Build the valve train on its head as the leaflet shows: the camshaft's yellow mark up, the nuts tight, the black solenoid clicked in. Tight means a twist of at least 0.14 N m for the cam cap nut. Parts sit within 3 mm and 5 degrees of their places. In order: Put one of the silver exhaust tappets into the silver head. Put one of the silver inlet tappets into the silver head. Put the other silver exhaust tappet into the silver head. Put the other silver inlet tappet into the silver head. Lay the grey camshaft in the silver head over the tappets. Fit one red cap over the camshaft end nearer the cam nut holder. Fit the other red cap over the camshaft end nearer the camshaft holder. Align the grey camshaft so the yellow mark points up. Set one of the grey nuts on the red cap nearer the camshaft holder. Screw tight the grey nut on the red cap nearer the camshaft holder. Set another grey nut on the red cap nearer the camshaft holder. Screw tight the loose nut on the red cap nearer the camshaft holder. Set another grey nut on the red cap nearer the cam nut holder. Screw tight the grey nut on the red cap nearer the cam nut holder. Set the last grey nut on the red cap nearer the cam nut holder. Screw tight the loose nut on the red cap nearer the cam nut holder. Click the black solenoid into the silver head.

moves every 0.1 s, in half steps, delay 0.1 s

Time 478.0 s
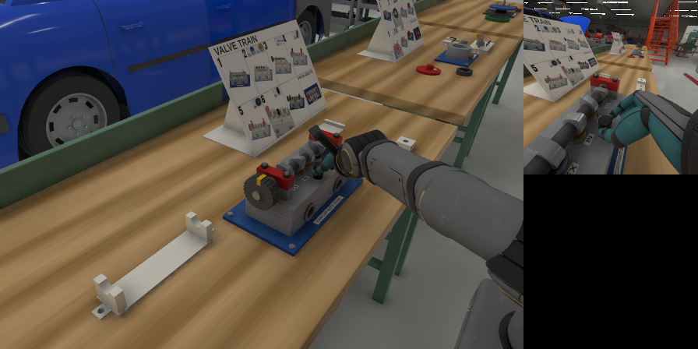C534 R536608419450577540563500578007t513527603i513554605m506538553e564555305

R501498502
R501500502
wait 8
Rt502515495i502485495
Rt500501500i500498500
Rt500499500i500501500
Rt500499500i500501500
Rt500499500i500502500
Rt500498500i500502500
Rt500490500i500508500m500499503
Rt500485500i500513500m500499506
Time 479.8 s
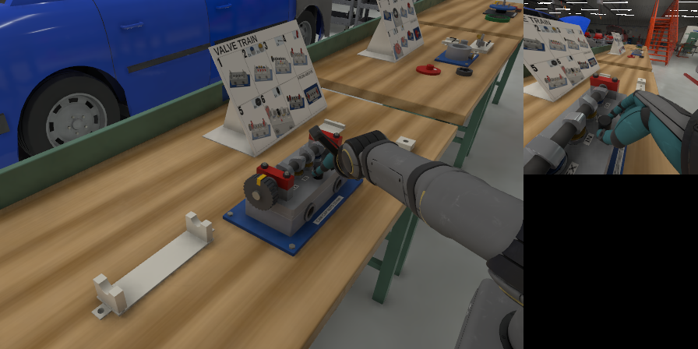C534 R536608419450577540563500578012t513523604i512557605m506538553e563555305

Rt499486500i500512500m500498506
Ri500507500m500500505
Rm500500504
Rt500499500
hold
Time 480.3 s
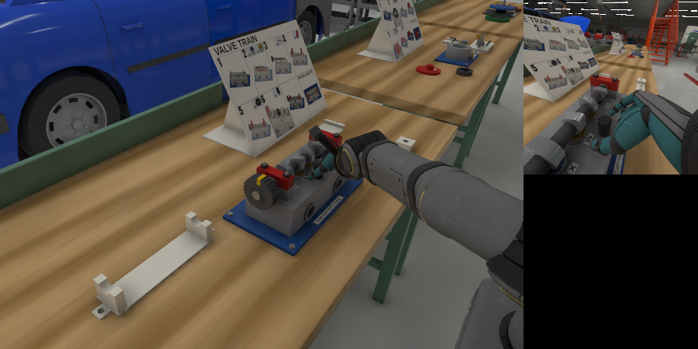C534 R536608419450577540563500578033t513508604i512570605m506536560e563555305

hold
R501494502m500500501
R500482503
R502466499
R507448495
R521436485
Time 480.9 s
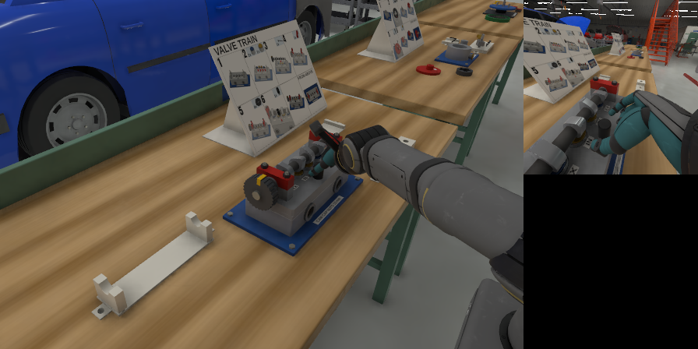C534 R536605419450577540563500578033t513508604i512570605m506536562e564555305

R545432470
R567432452
R583434441
R585438439
R576446445500500500500
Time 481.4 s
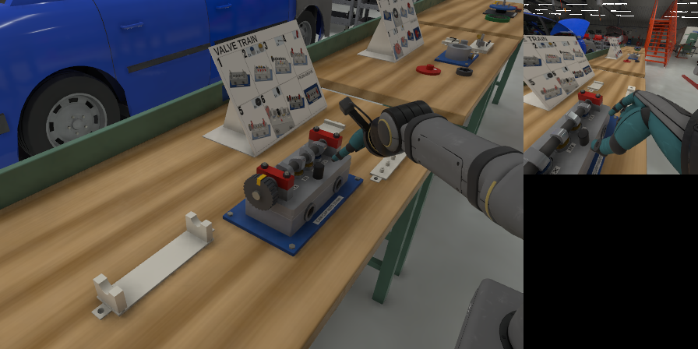C534 R547591411450577540562500578033t513508604i512570605m506536563e573551296

R562456456
R544468469
R528480480
hold
R506496498
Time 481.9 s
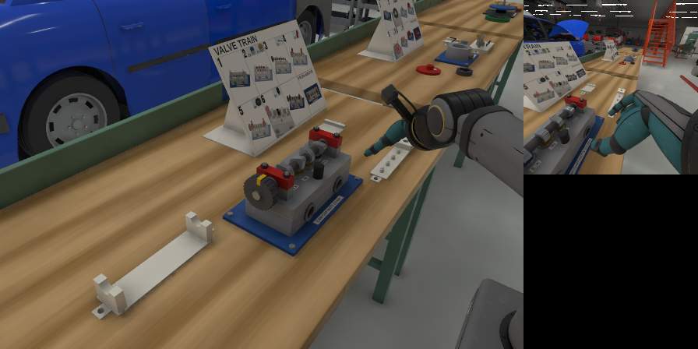C534 R557584403450576540562500578033t513508604i512570605m506536563e583552286

hold
hold
hold
hold
hold
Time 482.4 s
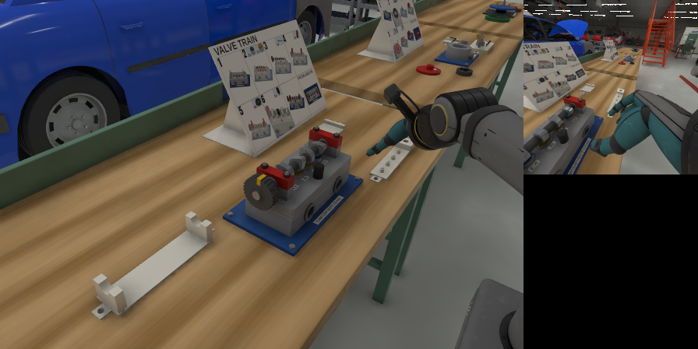C534 R558583403450577540562500578033t513508604i512570605m506536563e583553286

hold
hold
hold
hold
hold
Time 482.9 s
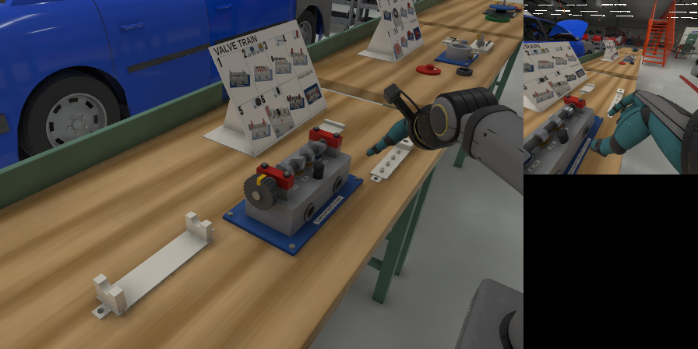C534 R558583403450577540562499578033t513508604i512570605m506536563e583553286

done
